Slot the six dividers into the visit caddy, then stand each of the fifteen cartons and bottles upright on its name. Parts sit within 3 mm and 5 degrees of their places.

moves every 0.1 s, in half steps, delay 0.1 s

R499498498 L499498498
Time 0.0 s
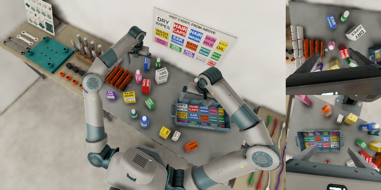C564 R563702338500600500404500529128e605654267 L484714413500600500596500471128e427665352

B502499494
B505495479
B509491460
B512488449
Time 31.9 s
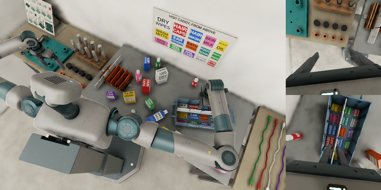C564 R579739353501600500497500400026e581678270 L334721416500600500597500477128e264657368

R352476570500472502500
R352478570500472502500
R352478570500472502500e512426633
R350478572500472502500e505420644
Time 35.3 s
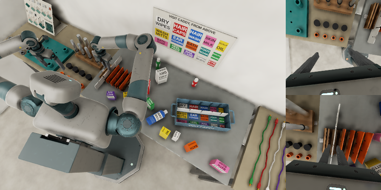C564 R420747431500600500585500448026e497656402 L333721416500600500597500477128e264657367

R503498497
hold
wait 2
R503514497
R503532495
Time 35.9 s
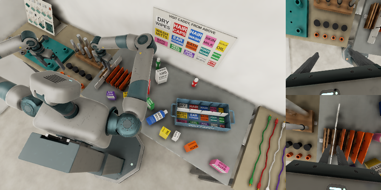C564 R420747431500600500585500448026e497656402 L333721416500600500597500477128e264657367

R503554495
R503562497
R503552497
R501534496
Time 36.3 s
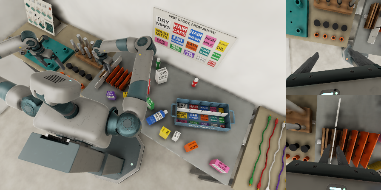C564 R421757431500600500585500448026e496662403 L333721416500600500597500477128e264657367

R501516496
R502504499502498500474
R502500499
hold
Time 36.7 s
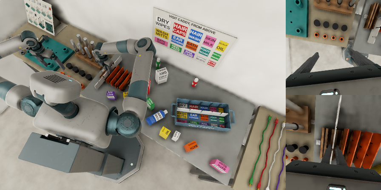C564 R420759431499600500586501449004e496663403 L333721416500600500597500477128e264657367

hold
R505494495
R505476495
R505448495
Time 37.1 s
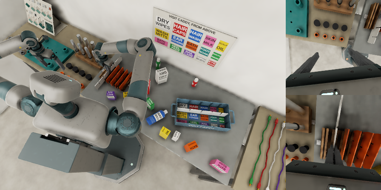C564 R420759431499600501586501448003e497663403 L333721416500600500597500477128e264657367

R505408497499500498500
R508378494
R525368484500492500500
R550378467500484500500
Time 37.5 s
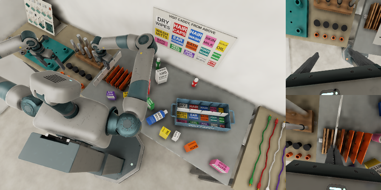C564 R422741430500600501586500449003e499652401 L333721416500600500597500477128e264657367

R585402447500472500500e588434460
R612422431498464500500
R629436421498458500500
R636444417498454500500
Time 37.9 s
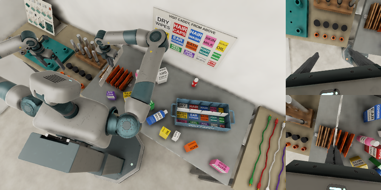C564 R439726420500600501594501467003e518642392 L333721416500600500597500477128e264657367

R638448417498454500500
R638450417498454500500
R638450417499454498500e628488400
R639450415499454498500e625492389
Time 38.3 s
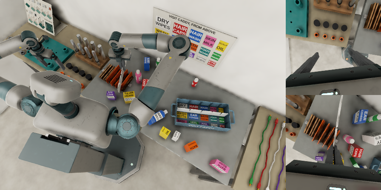C564 R462717406499600501600501494003e542639377 L333721416500600500597500477128e264657367

R641460414499454498500e621504380
R642472412498454500500e617520371
R644486412498452500500e613534361
R645496415498452500500e605546353
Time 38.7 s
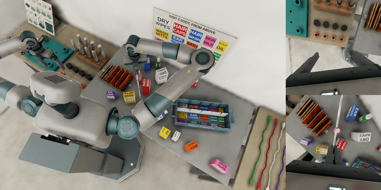C564 R487711392500600501597500522003e564641354 L333721416500600500597500477128e264658367

R646510413499452498500e597556345
R644518412499452498500e584564338
R644524412499452498500e571570330
R643526414498454500500e556574324
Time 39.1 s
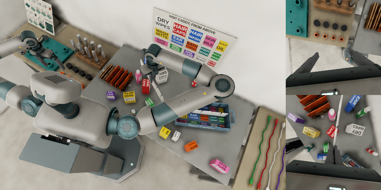C564 R512714378500600501587500549003e579651326 L333721416500600500597500477128e264658367

R643528414498454500500e540576322
R643530414499454498500e526578323
R643530414500452498500e508574329
R641530414499452498500e494570336
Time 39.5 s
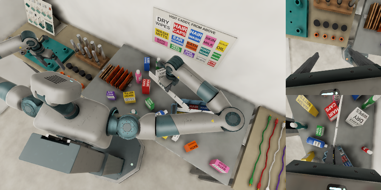C564 R536719363499600501570500572003e585665294 L334721416500600500597500477128e264658367

R641532414499452498500
R643532414499454498500
R643532414500454498500e466554374
R644532412500454498500e463550385
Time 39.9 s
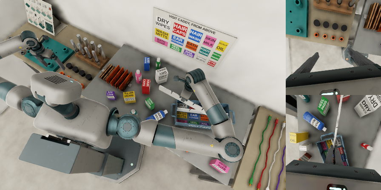C564 R561724349499600501547500588003e581675268 L334721416500600500597500477128e264657367

R641534414500452498500e462548404
R639536415499454498500
R619546429499462496500
R593558443499470496500
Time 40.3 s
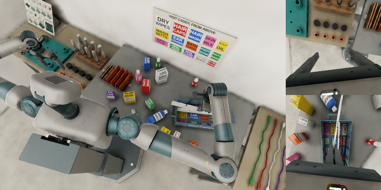C564 R584730335499600501521499598003e575682253 L334721416500600500597500477128e264657367

R556558465499482496500
R528550480499490498500
R508534492
R503522497e499506498
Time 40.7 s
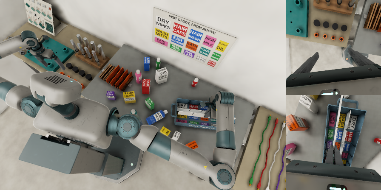C564 R592740331500600500513500599003e573683249 L334721416500600500597500477128e264657368

hold
hold
hold
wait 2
R496498499
